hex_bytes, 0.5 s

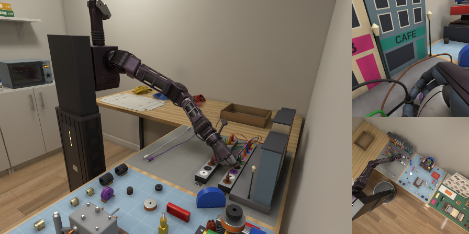R 254 446 710, 74 67 -6, -6 -2 -100, 2, tips 14 29 90, 15 49 92, 6 37 53, -9 36 47, -18 35 42. Base. Camera 490, 1 35 94, 100 -3 0

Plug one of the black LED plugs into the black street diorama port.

7D480182A800800800FFF80080D7F37FE7F37F3800800800800800800800800800800800800
